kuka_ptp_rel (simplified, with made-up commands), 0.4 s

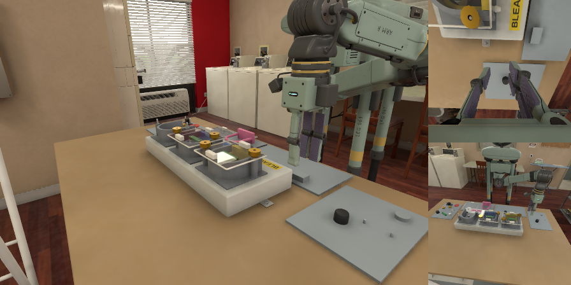R joints -78 108 76 92 72 102 74, 672 254 120, 1 0 -100, -100 3 -1, 37. Torso joints 588. Base. Camera 1073 500 309, -56 -75 -34, -79 61 -3

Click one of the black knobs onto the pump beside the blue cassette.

PTP_REL {A1 -4.69, A2 -3.52, A3 4.16, A4 -2.01, A5 4.27, A6 -3.26, A7 -0.79}
